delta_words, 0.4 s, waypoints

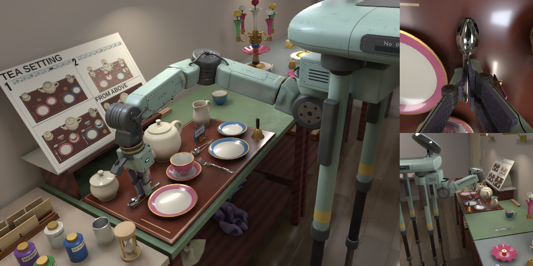R -216 609 784, 4 100 7, -84 -1 55, 5. Base. Camera 643, -4 49 87, 100 9 0

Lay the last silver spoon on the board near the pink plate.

R left 1 down 3 tipaway 0 open 15 B500500500
